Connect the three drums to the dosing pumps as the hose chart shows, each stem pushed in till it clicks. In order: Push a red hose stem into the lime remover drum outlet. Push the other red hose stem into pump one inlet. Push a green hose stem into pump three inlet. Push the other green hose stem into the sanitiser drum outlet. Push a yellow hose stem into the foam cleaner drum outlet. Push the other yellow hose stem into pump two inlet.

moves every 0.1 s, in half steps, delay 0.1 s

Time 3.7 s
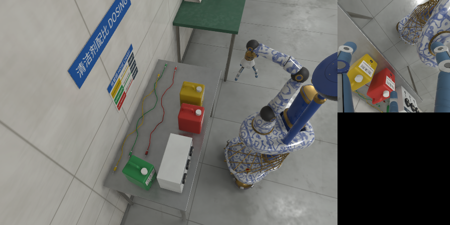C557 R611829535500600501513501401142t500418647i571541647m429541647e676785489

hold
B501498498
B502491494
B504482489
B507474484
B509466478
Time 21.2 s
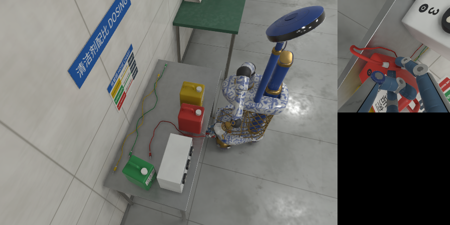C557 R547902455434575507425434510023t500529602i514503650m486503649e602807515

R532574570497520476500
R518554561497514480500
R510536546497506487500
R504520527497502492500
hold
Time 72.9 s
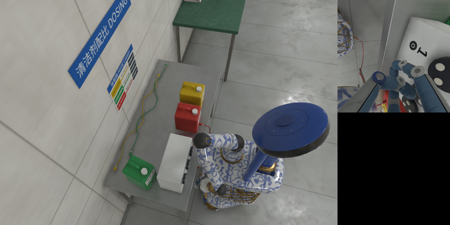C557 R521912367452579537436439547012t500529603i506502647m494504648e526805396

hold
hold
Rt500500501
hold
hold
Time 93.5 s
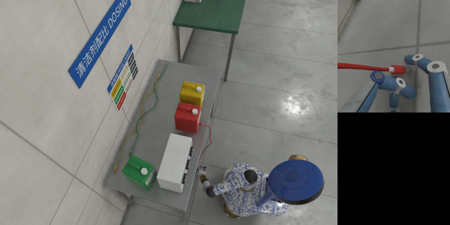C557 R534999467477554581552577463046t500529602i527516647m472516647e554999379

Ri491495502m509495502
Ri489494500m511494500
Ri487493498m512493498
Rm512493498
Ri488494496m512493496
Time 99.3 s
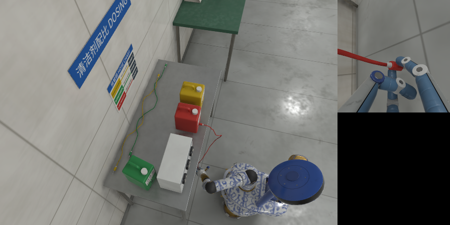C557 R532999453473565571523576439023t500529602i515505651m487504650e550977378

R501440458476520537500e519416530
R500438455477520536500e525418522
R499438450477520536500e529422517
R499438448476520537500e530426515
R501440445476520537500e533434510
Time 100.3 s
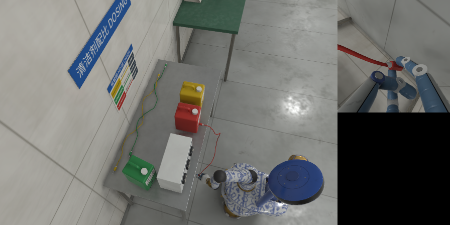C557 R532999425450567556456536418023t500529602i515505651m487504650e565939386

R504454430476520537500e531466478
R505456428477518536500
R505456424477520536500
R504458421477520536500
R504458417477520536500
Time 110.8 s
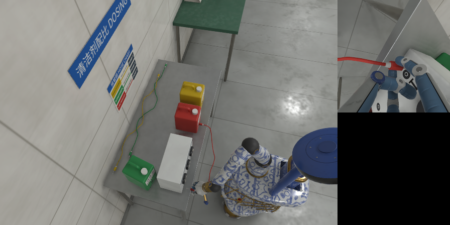C557 R514920358452586514417450523023t500529602i515503651m487505650e593815391

hold
hold
hold
hold
hold
hold
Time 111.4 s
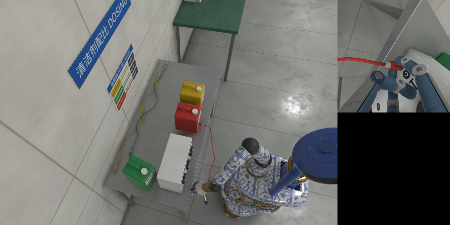C557 R514920358452586514417450523023t500529602i515503651m487505650e593815391

hold
hold
hold
hold
hold
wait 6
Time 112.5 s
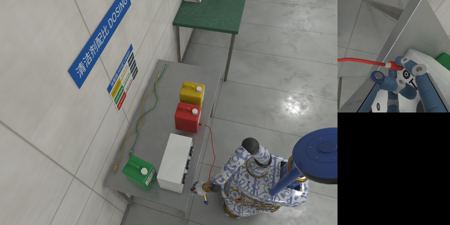C557 R514920358452586514417450523023t500529602i515503651m487505650e593815391

hold
hold
hold
hold
hold
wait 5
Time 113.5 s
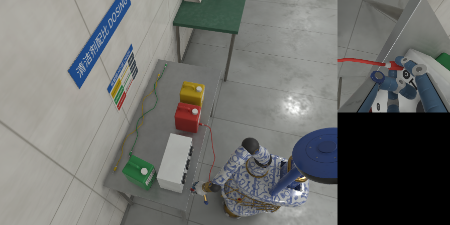C557 R514920358452586514417450523023t500529602i515503651m487505650e593815391

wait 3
R498500504498502499500
R494502520497508492500
R490504537495514484500
R489504544496514482500
R491504536497512485500
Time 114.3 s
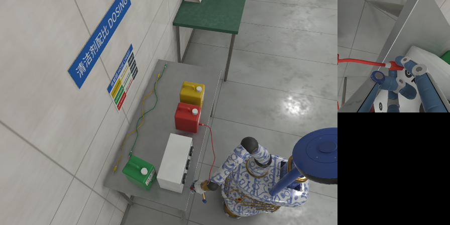C557 R513921362457589514416455528023t500529602i515503651m487505651e592815393

R494502520497508492500
hold
hold
hold
hold
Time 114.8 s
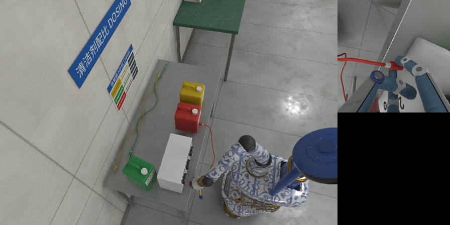C557 R512921367464592515415461534023t500529602i515503651m487505651e589816395

hold
hold
hold
hold
hold
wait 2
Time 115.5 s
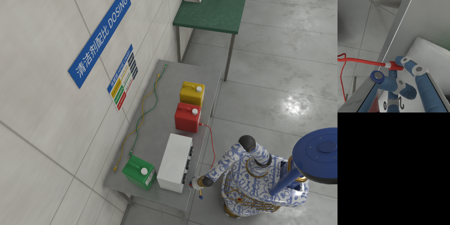C557 R512921367464592515415461534023t500529602i515503651m487505651e589816395

hold
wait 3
R499500502
R495502504501502498500
R491502504
R489500504
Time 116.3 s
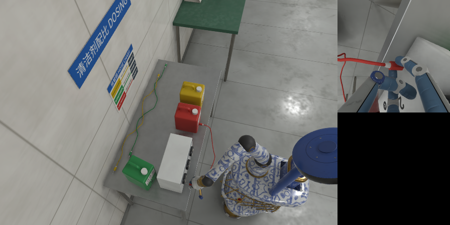C557 R512921367464592515415461535023t500529602i515503651m487505651e589816395

R489498504
R489498504
R487500503
R487500504
R490500502
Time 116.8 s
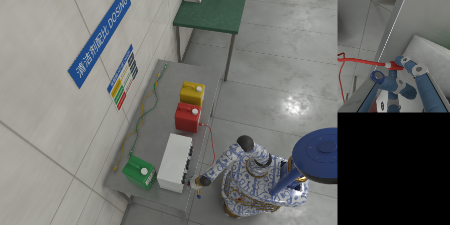C557 R509921368465592516415462535023t500529602i515503651m487505651e587818396

R497500501
hold
hold
hold
hold
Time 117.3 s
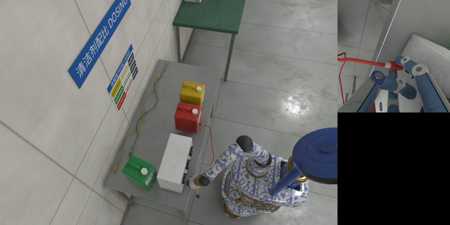C557 R508921368465592516415461535023t500529602i515503651m487505651e586818396

hold
hold
hold
hold
hold
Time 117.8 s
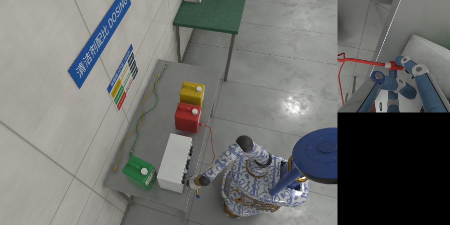C557 R508921368465592516415461535023t500529602i515503651m487505651e586818396

hold
hold
hold
hold
hold
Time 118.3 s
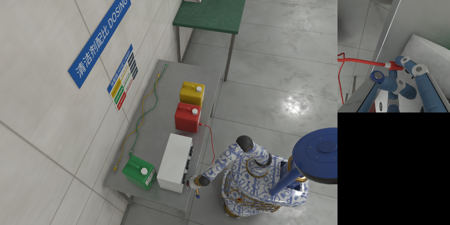C557 R508921368465592516415461535023t500529602i515503651m487505651e586818396

R496498500
R493498501
R490498502
R487500504
R484500505
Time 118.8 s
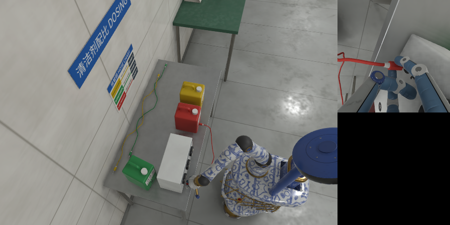C557 R507921368465592516415462535023t500529602i515501651m486504650e586818396

R484498505
R484498505
R487500503
R496500500
R502500501
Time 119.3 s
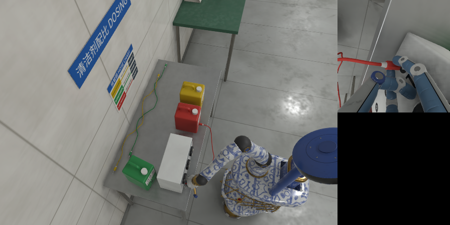C557 R504921369465592516414462535022t500529602i514498650m486501650e584819396

R502500501
hold
hold
hold
hold
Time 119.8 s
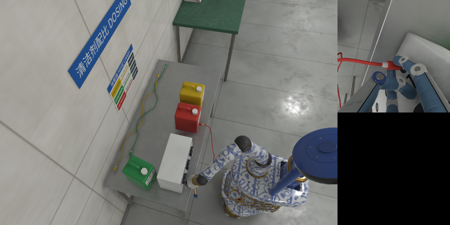C557 R504921369465592516415462535022t500529602i514499650m486502650e584819396

hold
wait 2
Ri489502497m511501496
Ri510506500m489506500
Ri509505500m491505500
Rt500500499i509505499m491505499
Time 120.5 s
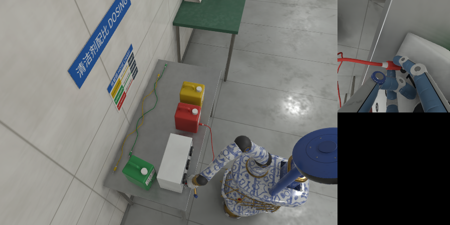C557 R504921369465592516415462535023t500529603i515499650m485503650e584819396

Ri509508499m493506499
Ri503508498m498505498
Ri501507498m500505498
Rt500500501i499505499
Ri499503499
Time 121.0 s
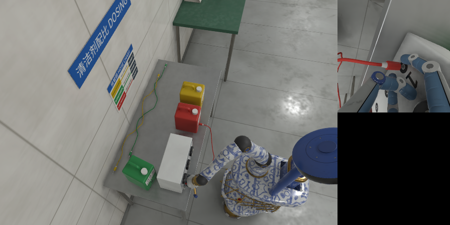C557 R504921369465592516415461535038t500529601i524510648m476511648e584819396

hold
hold
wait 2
R514504498501494507500
R527510496503486515500
R532510494504484518500
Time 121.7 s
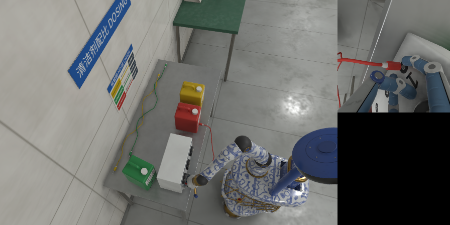C557 R505922369463592515415460534038t500529602i523513647m477512647e585819396

R528510494503486515500
R517506497503492508500
hold
R500500500500500500500
R500500500
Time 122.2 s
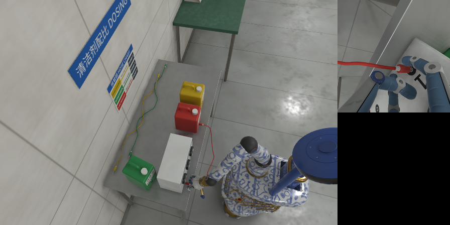C557 R510923368452587514417450524038t500529602i523513647m477513647e591815393

hold
Ri492496500m508496500
Ri487493499m514493498
Ri487493498m514493497
Ri486492496m515492495
Ri484492494m515492494
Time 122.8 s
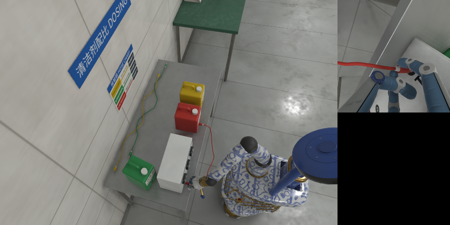C557 R510924368452587514417450524024t500529602i515508647m487507646e591815393

Ri483493492m515493493
Ri481494490m517493491
Ri482496490
Rm516495491
Rt500499499
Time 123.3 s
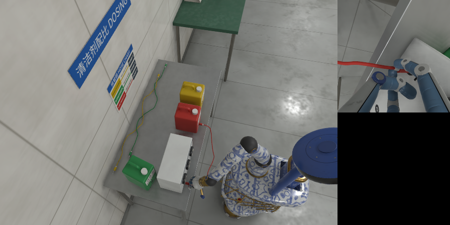C557 R510923368452587514417450524016t500528602i510502646m491503645e591815393

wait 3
R495496502
R485494503
R477492506
R474494507
R480496508t500501501
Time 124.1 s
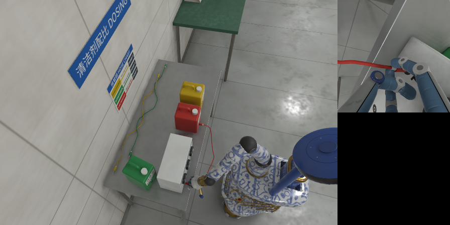C557 R507922368452587514416451524017t500528602i510495643m491495643e590816393

R483498507t500501499i484506494m515505495
R473498509t500500499i484508495m514507496
R460500513i485509496e476512512
R462500512i483508494m516506495
Rt500500501
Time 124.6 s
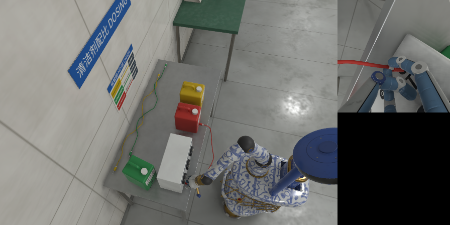C557 R503922370453587514416451524022t500528601i510490641m490490641e588817395

hold
hold
hold
hold
hold
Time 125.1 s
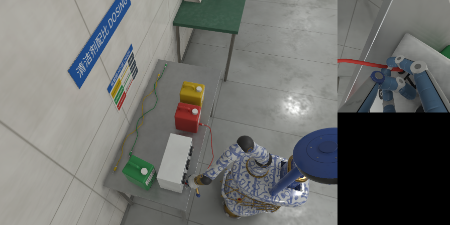C557 R503922370453587513416451524023t500528602i510488640m490488640e587818395

R502500501
R518502496
R525502495
R523502494
R515500497i482500491m516498492
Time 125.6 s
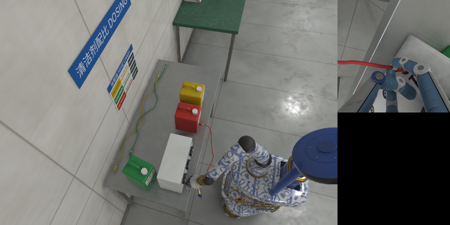C557 R506923369452587514417450524016t500528602i511500645m491500645e589816394

Ri481495489m516493490
Rt500500501i481493488m517491489
hold
hold
Ri501502498m498502498
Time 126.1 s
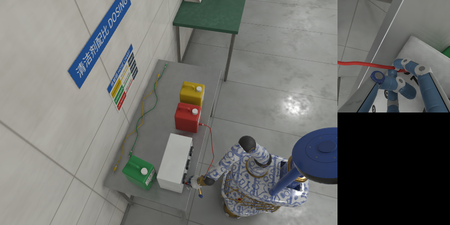C557 R507923369452587514417450524016t500528603i511502646m491502646e590816394

Rt500500499i509505499m491505499
Rt500500498i509505499m491505499
R503498499i509505498m491505498
Ri511508500m489508500
Rt500500501i511509502m488509502
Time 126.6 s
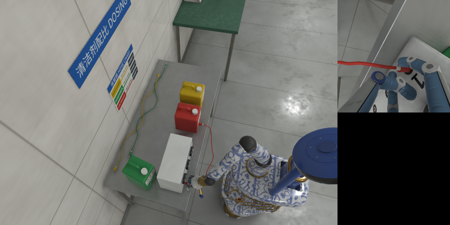C557 R508923368452587514417450524030t500528601i519508643m482507643e590816394

Ri508507503
Ri503504502m495504502
hold
Rm500501501
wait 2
R515484497498492495500
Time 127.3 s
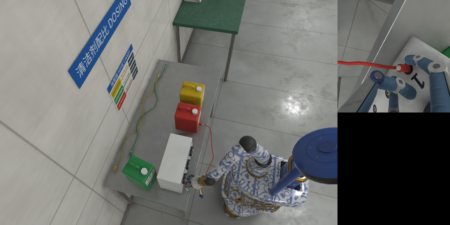C557 R508923369452587514417450524046t500528602i528516646m472516647e590816394

R530468493498482490500
R537454494497472487500
R538448497497464483500
R534444499497458483500
R529442504499454484500
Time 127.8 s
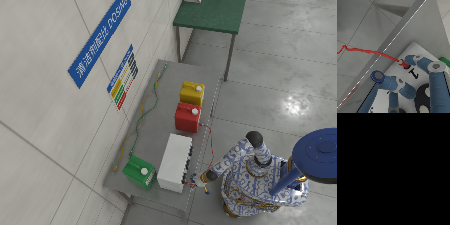C557 R516913367459591503409459506046t500528602i528516646m472516647e599811399

R523444507500452487500
R518446509501450489500
R512446511501450494500
R511450514500450496500
R509452518499450497500
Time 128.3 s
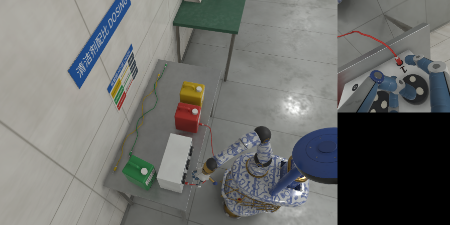C557 R521899369469594488412466466046t500528602i528516646m472516647e610808404

R505452521501450498500
R503454521499452502500e510498516
R501458521496452503500e505500521
R500460522495456502500e502502519
R499466520495460502500e497504519
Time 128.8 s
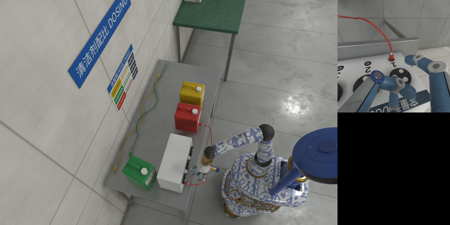C557 R523887374476594475436465432046t500528602i528516646m472516647e615807407

R498476517496470503500e494504520
R498484513497480501500e495502515
R500490504497490501500e495502509
Re498500504
hold
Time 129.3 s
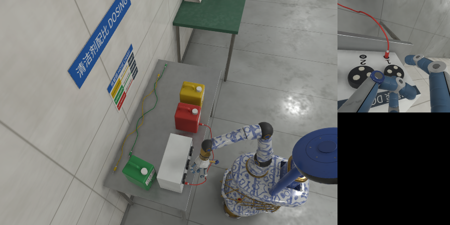C557 R523882377480592468451462421046t500528602i528516646m472516647e614807410

hold
R499500502
R499492502e500492500
R500478500e500478500
R500462500e500464500
R500450500e501458498
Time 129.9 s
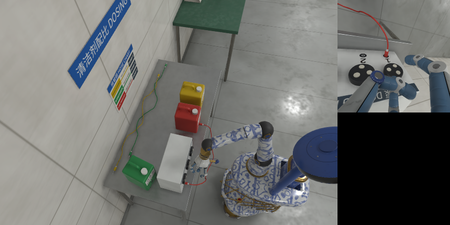C557 R523878377480592468451462421046t500528602i528516646m472516647e614805411

R500448500e502456496
R500450500e501456498
R500456500e500456500
R500458500e499456502
R502456501e500456500
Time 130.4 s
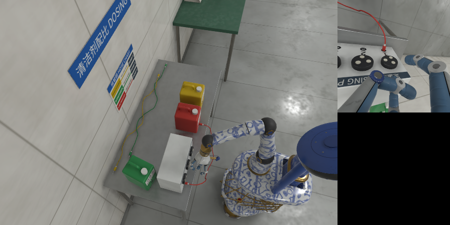C557 R522866377480592468451462421046t500528602i528516646m472516647e614794410

R502458501e500458500
R500458500e500458500
R500464500e497458501
R500474500e495462504
hold
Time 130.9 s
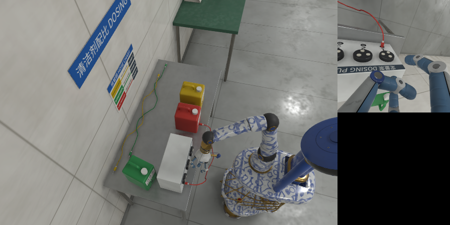C557 R523855377480592468451462421046t500528602i528516646m472516647e614783410

hold
R500498500
hold
hold
hold
B504498500
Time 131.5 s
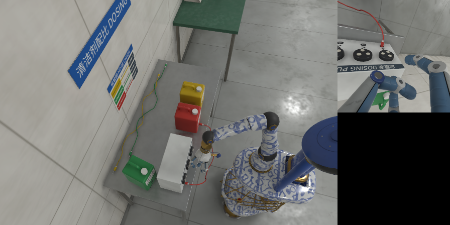C557 R523854377480592468451462421046t500528602i528516646m472516647e614780411

B512496500
B520493500
B528491500
B534489500
B539487500
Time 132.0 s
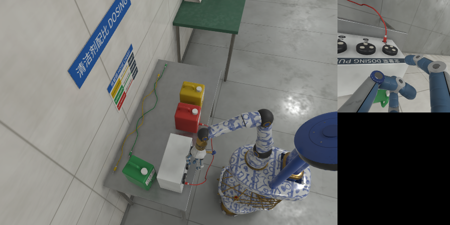C557 R515854383480592468451462421046t500528602i528516646m472516647e607780415

B543485500
B545485500
B545485500
B544485500
B542485500
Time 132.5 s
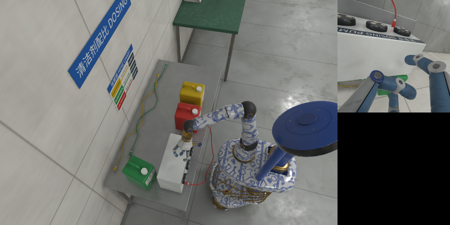C557 R495854396480592468451462421046t500528602i528516646m472516647e588780429

B538487500
B532489500
B525492500
B518494500
B510497500
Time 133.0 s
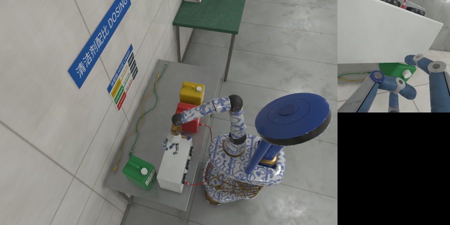C557 R480854407480592468451462421046t500528602i528516646m472516647e573780440

hold
hold
hold
hold
hold
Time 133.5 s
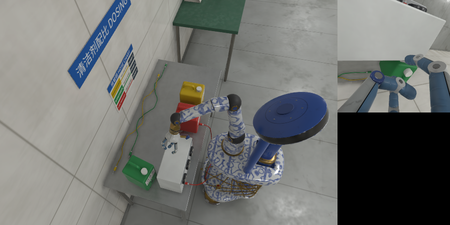C557 R479854408480592468451462421046t500528602i528516646m472516647e570780441

hold
hold
R500500500500502500500
R502500501504510500500
R504500500509520500500
R507502499513532500500
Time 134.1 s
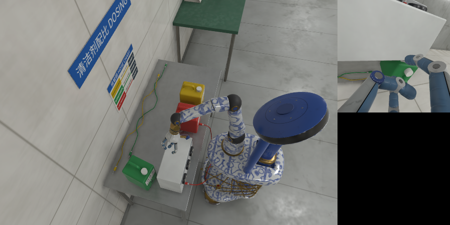C557 R479854408479593469449463423046t500528602i528516646m472516647e571780440

R509502500518542500500
R506502501521548497500
R507504499521548495500
R504504500519550494500
R503502499519550494500
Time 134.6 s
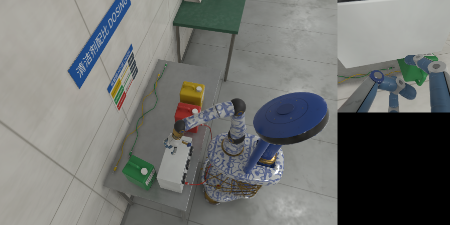C557 R481855408474596493423475441046t500528602i528516646m472516647e574779433

R501502498518550491500
R498504499516552490500
R498504499514552489500
R498504499513550488500
R496504498514550487500
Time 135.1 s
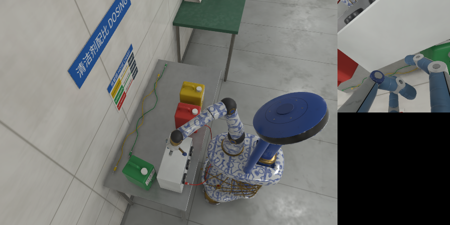C557 R481856409484597517403488479046t500528602i528516646m472516647e562782437

R494506499512550486500
R491506500510552485500
R493504501507552486500
R490504502505552485500
R490506502505550485500
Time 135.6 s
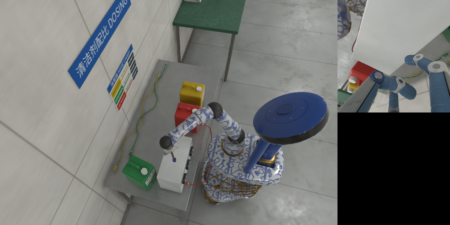C557 R480858409508596528403501525046t500528602i528516646m472516647e544790435

R487506503504550484500
R487506503503550486500
R487506504500552487500e453540503
R486506506498552486500
R485506508498550486500
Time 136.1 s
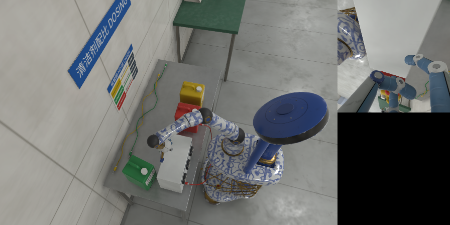C557 R478859409533592520426512566046t500528602i528516646m472516647e530800433

R483506507497552487500
R483506507495552488500
R482506509495552488500
R482508509494552490500
R482508509493552492500
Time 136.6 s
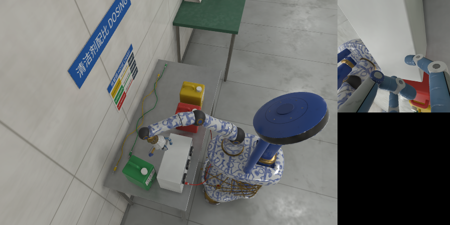C557 R474860411548588498466521592046t500528602i528516646m472516647e522809436

R481508511493552492500
R479508510490552493500
R479508510489554495500
R479508510491552495500e511496544
R479508510493552496500e518492545
